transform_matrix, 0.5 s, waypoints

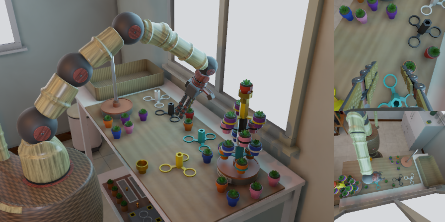R 695 -126 161, -2 42 -91, 100 4 -1, 53. Base. Camera -475 -963 992, 68 54 -50, 62 -79 -2
matrix: -0.034 0.999 -0.023 0.695 0.906 0.041 0.421 -0.126 0.422 -0.006 -0.907 0.161; gripper: 0.053
base: 0.000 0.000 0.000

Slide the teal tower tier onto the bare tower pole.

matrix: -0.257 0.955 -0.149 0.719 0.825 0.297 0.480 -0.240 0.503 0.000 -0.864 0.112
